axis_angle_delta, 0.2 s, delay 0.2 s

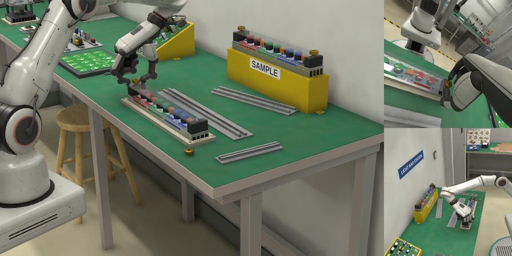R 566 139 59, -3 2 -100, -92 39 4, 16, tips 24 41 154, 24 93 157, 9 62 102, -14 57 90, -31 56 79. Base. Camera -588 -1281 688, 64 66 -39, 71 -71 -3

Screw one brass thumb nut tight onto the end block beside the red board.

position: -0.2 0.0 0.0; rotation: -0.01 0.01 1.00 31.3; gripper: 1.5; thumb: 0.0 0.0 0.0; index: 0.0 -0.2 0.0; middle: 0.0 0.0 0.3; ring: 0.0 0.0 0.2; little: 0.0 0.0 0.5
base: 0.0 0.0 0.0
